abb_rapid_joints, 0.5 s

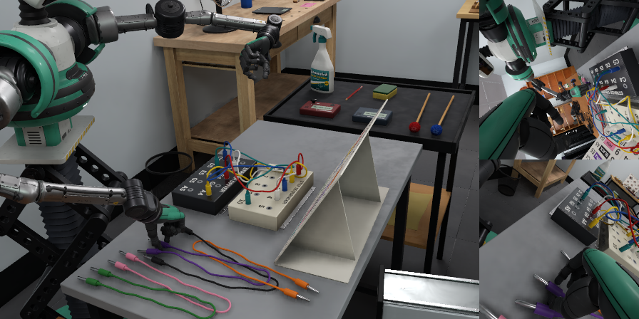R joints 0 80 -33 117 96 -37 -51, 312 -248 815, -6 2 -100, 41 91 0, 8, tips 15 30 125, 15 63 125, 7 43 74, -10 41 65, -22 39 60. L joints 95 30 -120 30 0 110 -6, 562 202 1074, 26 -86 -43, 95 30 -1, 8, tips 15 -30 124, 15 -63 125, 6 -43 74, -10 -40 66, -22 -39 59. Torso joints 314. Base. Camera 580 -1249 1550, -6 89 -46, 100 3 -7
T_ROB_R: MoveAbsJ [-0.4,79.6,-33.0,117.0,95.7,-36.7,-50.6], vmax, fine, tool0;
T_ROB_R: g_MoveTo 8.2;
T_ROB_R: Set_thumb [15.4,29.7,124.6];
T_ROB_R: Set_index [15.2,62.7,125.2];
T_ROB_R: Set_middle [6.6,43.0,73.8];
T_ROB_R: Set_ring [-9.9,40.7,65.5];
T_ROB_R: Set_little [-21.7,39.3,59.9];
T_ROB_L: MoveAbsJ [95.2,30.2,-120.4,29.6,0.3,109.9,-5.5], vmax, fine, tool0;
T_ROB_L: g_MoveTo 8.4;
T_ROB_L: Set_thumb [15.3,-29.9,124.1];
T_ROB_L: Set_index [15.2,-63.3,125.4];
T_ROB_L: Set_middle [6.3,-43.3,74.1];
T_ROB_L: Set_ring [-9.9,-40.4,65.8];
T_ROB_L: Set_little [-21.5,-38.8,59.4];
Set_torso [314.2];
Set_base [0.0,0.0,0.0];

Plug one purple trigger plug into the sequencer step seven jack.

T_ROB_R: MoveAbsJ [-0.5,79.3,-33.1,116.6,95.8,-36.6,-51.1], vmax, fine, tool0;
T_ROB_R: g_MoveTo 0.0;
T_ROB_R: Set_thumb [15.2,38.2,122.9];
T_ROB_R: Set_index [16.3,54.1,124.6];
T_ROB_R: Set_middle [6.5,43.2,73.7];
T_ROB_R: Set_ring [-9.9,40.8,65.0];
T_ROB_R: Set_little [-21.5,39.4,60.0];
T_ROB_L: MoveAbsJ [95.2,30.1,-120.4,29.5,0.3,109.9,-5.4], vmax, fine, tool0;
T_ROB_L: g_MoveTo 8.5;
T_ROB_L: Set_thumb [15.1,-29.4,124.5];
T_ROB_L: Set_index [15.2,-63.1,125.9];
T_ROB_L: Set_middle [6.2,-43.4,74.0];
T_ROB_L: Set_ring [-9.9,-40.3,65.2];
T_ROB_L: Set_little [-21.0,-39.5,58.8];
Set_base [0.1,0.0,0.0];
